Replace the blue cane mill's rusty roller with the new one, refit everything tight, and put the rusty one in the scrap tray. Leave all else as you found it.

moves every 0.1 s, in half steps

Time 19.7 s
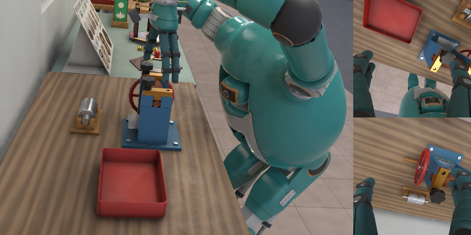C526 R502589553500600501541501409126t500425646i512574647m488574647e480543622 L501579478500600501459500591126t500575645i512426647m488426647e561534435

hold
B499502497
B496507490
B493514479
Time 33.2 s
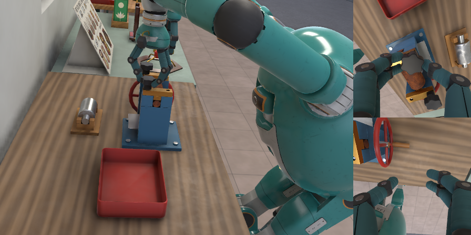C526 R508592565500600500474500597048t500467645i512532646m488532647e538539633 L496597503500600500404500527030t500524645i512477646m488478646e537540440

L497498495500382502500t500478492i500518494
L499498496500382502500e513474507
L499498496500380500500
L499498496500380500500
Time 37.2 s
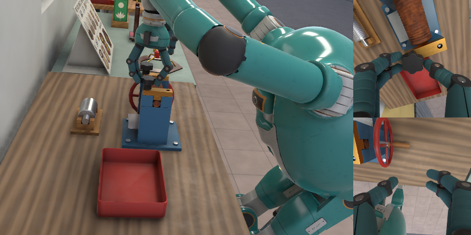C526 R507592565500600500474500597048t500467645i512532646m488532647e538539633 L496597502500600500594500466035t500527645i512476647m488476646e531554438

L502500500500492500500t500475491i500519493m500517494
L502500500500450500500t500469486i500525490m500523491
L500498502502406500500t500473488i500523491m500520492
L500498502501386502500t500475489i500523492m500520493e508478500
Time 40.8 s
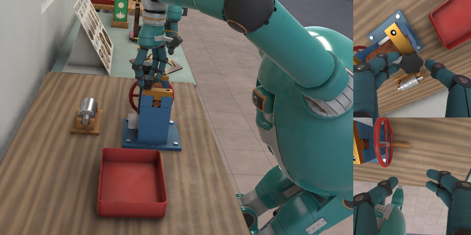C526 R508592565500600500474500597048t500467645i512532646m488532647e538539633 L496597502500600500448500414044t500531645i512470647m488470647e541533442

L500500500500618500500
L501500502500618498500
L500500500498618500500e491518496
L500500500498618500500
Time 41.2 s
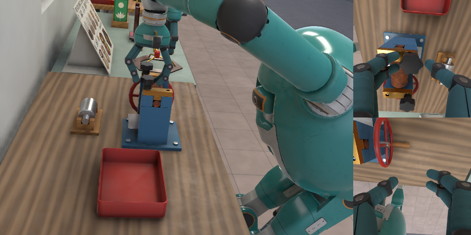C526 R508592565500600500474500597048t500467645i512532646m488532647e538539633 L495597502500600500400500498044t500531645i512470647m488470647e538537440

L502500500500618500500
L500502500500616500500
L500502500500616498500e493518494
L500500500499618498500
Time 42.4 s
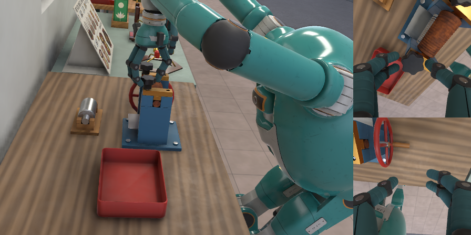C526 R508592565500600500474500597048t500467645i512532646m488532647e538539633 L496597502500600500588500548044t500531645i512470647m488470647e533551438

L500500500500618500500t500495500i500506500m500505500e496510501
L500498500498618500500
L500498500498604500500t500495500i500506500m500505500
L500500500500560500500t500502500i500504500m500505500
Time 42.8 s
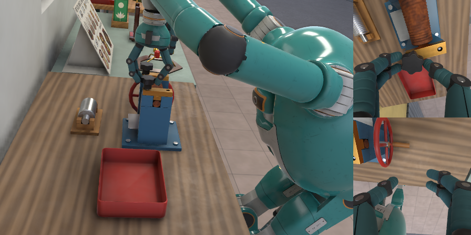C526 R508592565500600500474500597048t500467645i512532646m488532647e538539633 L496597502500600500596500471035t500527646i512476647m488475647e531553438

Lt500495499i500504499m500503499
Lt500483495i500513496m500511497
L502502500500484500500t500472489i500521492m500519493
L500500500500440500500t500473488i500522491m500520492
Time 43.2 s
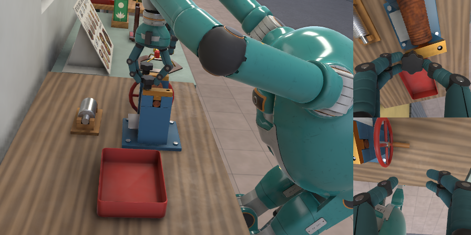C526 R508592565500600500474500597048t500467645i512532646m488532647e538539633 L496597502500600500596500473031t500525645i512477647m488477646e531554438

L500500500500400500500t500474489i500522492m500520493e506484499
L500498502500384500500t500476491i500521493m500519494
L500498502502382500500i500520493m500518494
L498500501501382502500t500477491e508480500
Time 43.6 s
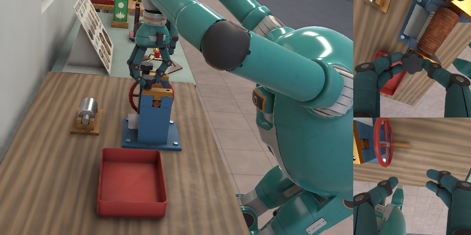C526 R508592565500600500474500597048t500467645i512532646m488532647e538539633 L496597502500600500580500560030t500524645i512477646m488478646e533551438

L498500501500380502500t500478492i500519494m500517495
L498498501500382500500
L498500501502382500500m500516495
L498500500501382502500t500479492i500518494e510478500
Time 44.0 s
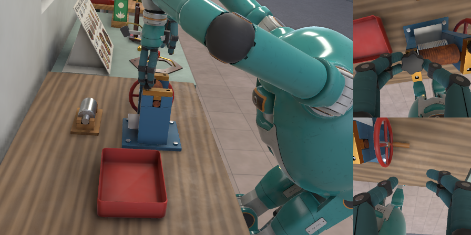C526 R508592565500600500474500597048t500467645i512532646m488532647e538539633 L496597502500600500504500600030t500524645i512477647m488477646e534547438

L496500499500380502500
L496500499500380502500t500480492m500515495
L496500499500380502500t500480493
L496500499500382500500e512476503
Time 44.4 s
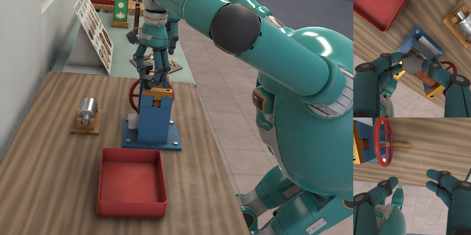C526 R508592565500600500474500597048t500467645i512532646m488532647e538540633 L496597502500600500432500573030t500525645i512477647m488477646e536543439

L497500497502380500500
L497500497500382502500
L497500497500382502500
L499500498500380502500e513476505
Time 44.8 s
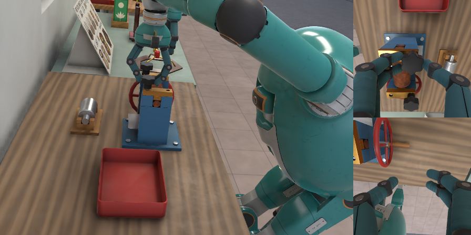C526 R508592565500600500474500597048t500467645i512532646m488532647e538539633 L496597503500600500402500482030t500525645i512477647m488477646e538538440

L499498498500380500500
L499500498500382500500
L499500498500382502500t500481493i500517495e514474510
L500498498500380502500
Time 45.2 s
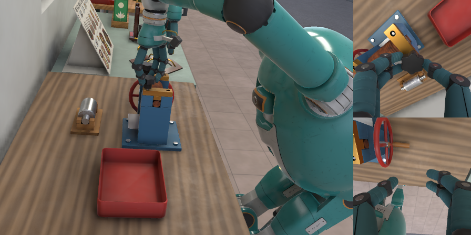C526 R508592565500600500474500597048t500467645i512532646m488532647e538540633 L496596503500600500443500418030t500525645i512477647m488478646e540533442

L500498498500380500500t500487496i500511497m500510497
L500500498500380500500t500497499i500503499m500502499
L500500498500396500500t500501500i500499500m500499500e513474514
L500500498500440500500t500502500i500498500m500498500
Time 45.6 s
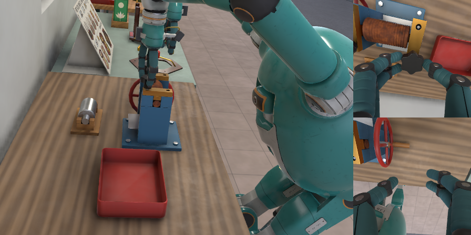C526 R508592565500600500474500597048t500467645i512532646m488532647e538539633 L496596502500600500524500403033t500526645i512476647m488476646e543528445

L500500500500496500500t500503500i500497500m500497500
L500500500500558500500t500504500i500495500m500496500
L500500500500600500500t500504500i500495500m500496500
L500500500500614500500t500502500i500497500
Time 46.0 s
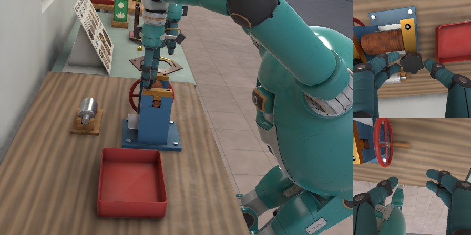C526 R508592565500600500474500597048t500467645i512532646m488532647e538539633 L496596502500600500481500402042t500530645i512471647m488472646e542530444

L500500500498616500500t500501500
L500500500498618500500e490520491
L500500500500618500500m500499500
L502500500500618500500
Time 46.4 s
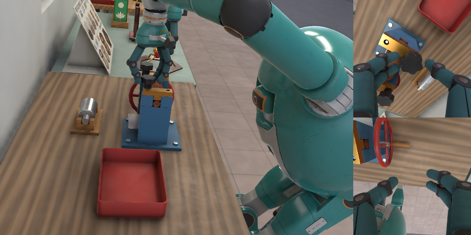C526 R508592565500600500474500597048t500467645i512532646m488532647e538539633 L496596502500600500418500443043t500531645i512470647m488471646e539535441

L500502500498618500500
L500500500498618500500e491520496
L500500500500618498500
L500500500500618498500
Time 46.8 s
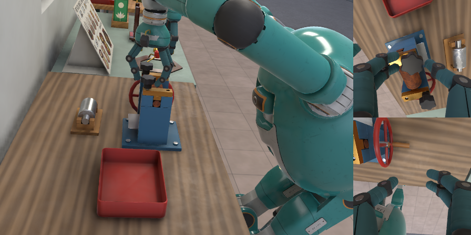C526 R508592565500600500474500597048t500467645i512532646m488532647e538540633 L496596502500600500408500538044t500531645i512470647m488470646e537540440

L500500500498618500500e493516496
L500500500500618500500
L500500500500618500500
L500502500498618500500e492518498
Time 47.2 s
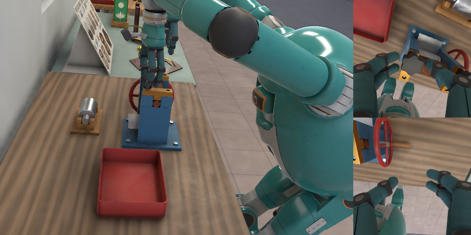C526 R508592565500600500474500597048t500467645i512532646m488532647e538539633 L496596502500600500472500596044t500531645i512470647m488470646e535545438

L500500500498618500500
L500500500500618498500
L500500500500618498500e495516497
L500500500500618500500
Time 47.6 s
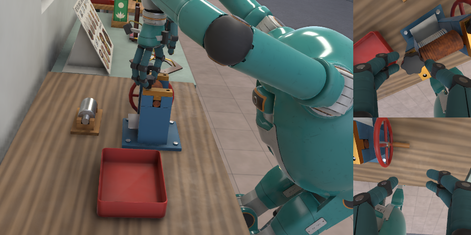C526 R508592565500600500474500597048t500467645i512532646m488532647e538539633 L496596502500600500557500582044t500531645i512470647m488470646e534548438

L500500500500618500500
L500502500498618500500
L500500500498618500500t500494500i500506499m500505500e496512499
L500500500499618498500t500490500m500510500
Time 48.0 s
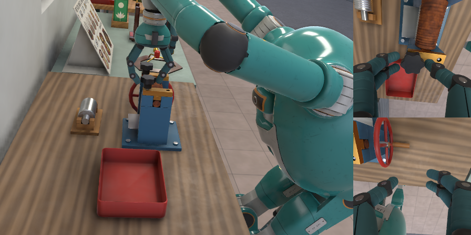C526 R507592565500600500474500597048t500467645i512532646m488532647e538539633 L496596502500600500598500518042t500530645i512471647m488471646e532552438

L500500500500602498500t500495500i500505500m500504500
L500502500500558500500t500502500i500504500m500504500
Li500504500m500499500
L500500500t500496499i500501500m500501500
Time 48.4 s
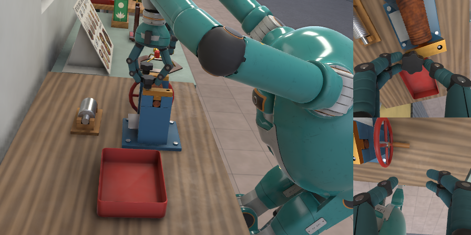C526 R507592565500600500474500597048t500467645i512532646m488532647e538539633 L496596502500600500596500471035t500528646i512476647m488476646e531554438

Lt500482495i500510497m500511497
L500500500500500500500t500471489i500519493m500520493
Lt500476491i500518494m500518494
Li500518494
L500500502500480500500t500475489i500520493m500519493
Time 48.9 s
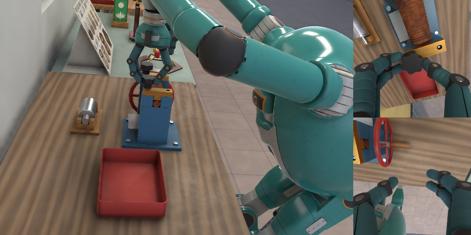C526 R508592565500600500474500597048t500467645i512532646m488532647e538539633 L496596502500600500596500471030t500524645i512477646m488478646e531554438

L500500502500434500500t500472488i500522492m500521493
L500498502502400500500t500469486i500524491m500523492e506482501
L498498501502388500500t500470486m500523491
L498498501500386502500
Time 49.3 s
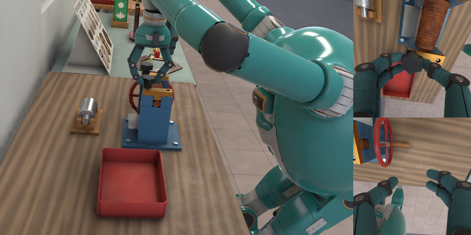C526 R508592565500600500474500597048t500467645i512532646m488532647e538540633 L496596502500600500594499533029t500524645i512477646m488478646e532552438

L498498501500386502500t500471487m500522492
L498498501501386502500e508478502
L496498501501384502500i500522492m500521492
L496498499500384502500
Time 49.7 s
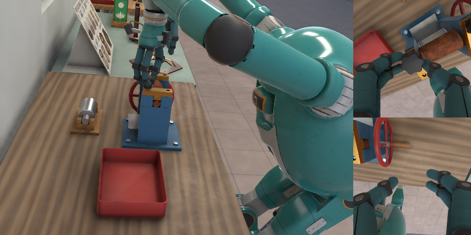C526 R508592565500600500474500597048t500467645i512532646m488532647e538540633 L496596502500600500537500593029t500524645i512477646m488478646e534548438

L496498499500386500500
L496498499502386500500e510478500
L496498499501386502500
L496498499500386502500
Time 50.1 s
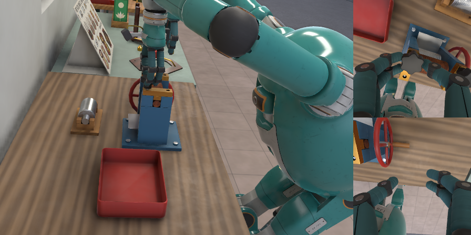C526 R508592565500600500474500597048t500467645i512532646m488532647e538539633 L496596502500600501454500589029t500524645i512477646m488478646e535544439

L497498497500384502500
L497498497500384502500e511476505
L497498497500386500500
L497498497500386500500
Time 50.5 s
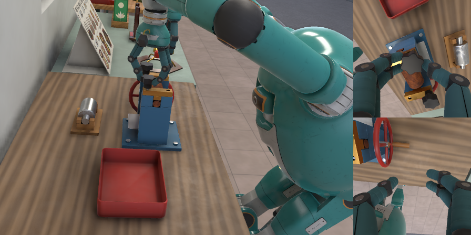C526 R508592565500600500474500597048t500467645i512532646m488532647e538540633 L496596503500600500403500524029t500524645i512477646m488478646e537540440

L499498496500384502500
L499498496500386502500t500472488e513474505
L499498496500386500500
L500498498500386500500
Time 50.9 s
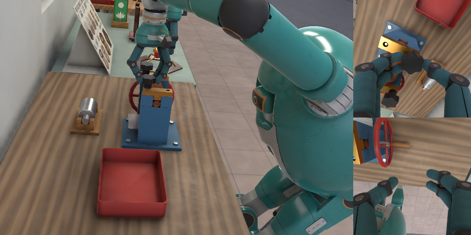C526 R507592565500600500474500597048t500467645i512532646m488532647e538539633 L496596502500600500418500443029t500524645i512477646m488478646e539535441

L500498498500386502500
L500498498500386502500e516472512
L502498499500386500500
L502498499500396500500
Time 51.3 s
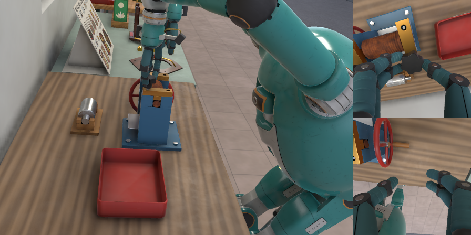C526 R508592565500600500474500597048t500467645i512532646m488532647e538540633 L496596502500600500479500402029t500524645i512477646m488478646e542530444

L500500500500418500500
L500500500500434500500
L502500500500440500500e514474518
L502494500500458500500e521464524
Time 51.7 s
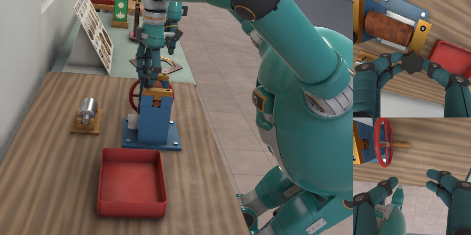C526 R507592565500600500474500597048t500467645i512532646m488532647e538539633 L496596502500600500544500410029t500524645i512477646m488478646e544526446

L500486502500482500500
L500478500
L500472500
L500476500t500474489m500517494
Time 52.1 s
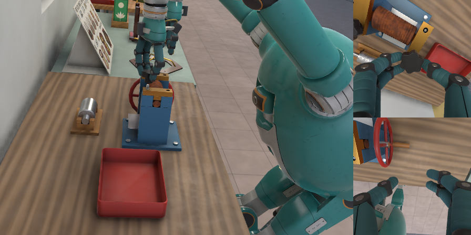C526 R508592565500600500474500597048t500467645i512532646m488532647e538539633 L496592502500600500551500414028t500523645i512477646m488480646e547522448

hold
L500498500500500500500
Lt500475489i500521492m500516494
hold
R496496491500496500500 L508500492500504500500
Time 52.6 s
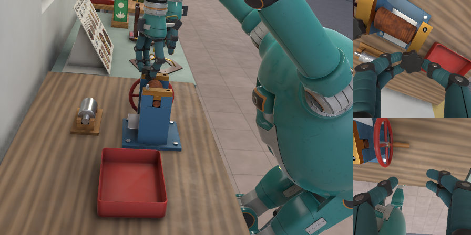C526 R508592565500600500474500597048t500467645i512532646m488532647e538539633 L496590502500600500551500414028t500523645i512477646m488480646e547522448

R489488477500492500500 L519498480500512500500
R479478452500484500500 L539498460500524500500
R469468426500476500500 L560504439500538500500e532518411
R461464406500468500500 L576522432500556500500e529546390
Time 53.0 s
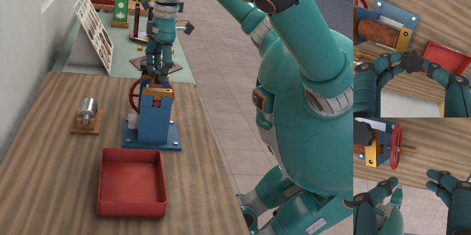C526 R504588558500600500466500594048t500467645i512532646m488532647e532537623 L502590496500600500539500408028t500523645i512477646m488480646e552523437

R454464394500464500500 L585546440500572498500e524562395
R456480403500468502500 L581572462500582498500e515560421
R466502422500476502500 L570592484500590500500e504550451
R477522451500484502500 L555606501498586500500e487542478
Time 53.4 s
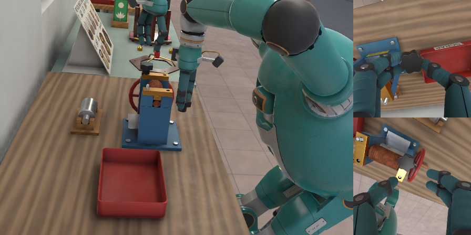C526 R494582537500600500444500583048t500467645i512532646m488532647e524535602 L519602485500600500484500401028t500523645i512477646m488480646e555535419

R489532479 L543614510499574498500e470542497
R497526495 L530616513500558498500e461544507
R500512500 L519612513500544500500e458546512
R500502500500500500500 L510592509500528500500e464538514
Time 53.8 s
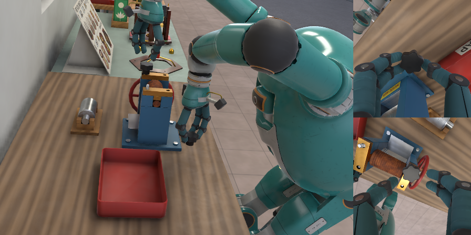C526 R492588532500600500440500580048t500467645i512532646m488532647e522537600 L528630487500600500434500425028t500523645i512477646m488480646e547545420

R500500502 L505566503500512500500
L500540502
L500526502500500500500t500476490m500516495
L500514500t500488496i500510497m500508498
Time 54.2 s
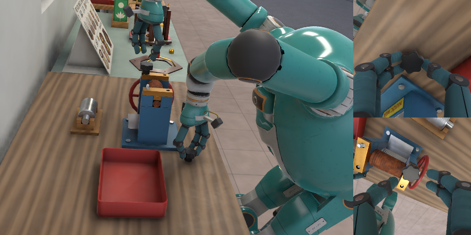C526 R492588532500600500440500580048t500467645i512532646m488532647e522537600 L529641488500600500430500428028t500523645i512477646m488480646e543550422

L500506498t500501500i500500501m500499500
Lt500502500i500499500m500499500
Lt500502500i500497500m500497500
Lt500503500i500496500m500496500
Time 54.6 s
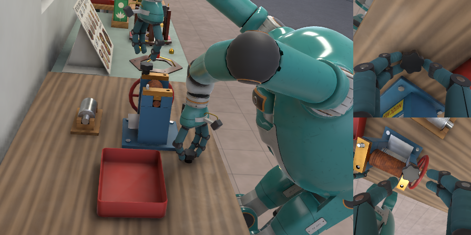C526 R492588532500600500440500580048t500467645i512532646m488532647e522537600 L529642488500600500430500428033t500526645i512475647m488478646e543550422

L500502500t500506500i500493500m500491500
Lt500506500i500495500
hold
R500502498 L500498500
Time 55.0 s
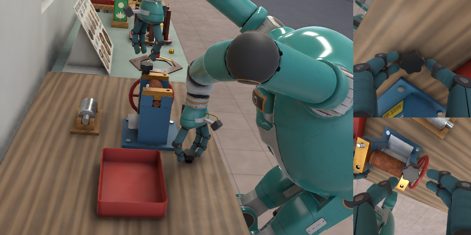C526 R492588532500600500440500580048t500467645i512532646m488532647e522537600 L529642488500600500430500428046t500532645i512469647m488470646e543551422

R504514499500506500500 L500492500
R506528499500510500500 L500484500
R502534500500508500500 L500474500m500500501
R500534500t500504500i500496500m500496500 L500462498500498500500t500498500i500502500m500502501
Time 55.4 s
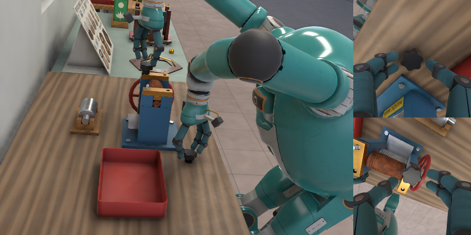C526 R493593532500600500444500583048t500467645i512532646m488532647e521539601 L529639488500600500430500428047t500532645i512469647m488469646e544549421

R500526500t500510500i500489500m500489500 L509438488500490500500t500495499i500505499m500504500
R500516500t500508499i500494500m500494499 L516418477500478500500t500498500i500502500m500502500
R502508499t500502500i500498500m500498500 L514404466500462500500t500494499i500505499m500506499e565460462
Rt500502500i500499500m500498500 L506398458500448500500t500501501i500499500m500499500e571462464
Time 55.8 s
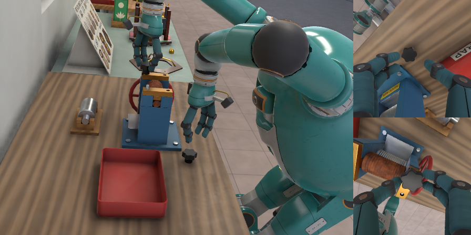C526 R493597532500600500444500583035t500474645i512526646m488526646e520541601 L531622483500600500443500418040t500529645i512472646m488472646e554542415

Rt500514496i500489497m500488497 L486396455500434498500m500499500e563470470
R498500500500492500500t500526489i500479493m500479493 L469400459500426498500e540486481
R498500500500454500500t500531485i500476491m500475490e500502502 L450410469500432500500e513492497
R498500500500414500500t500528487i500478492m500478492 L441428479498448500500
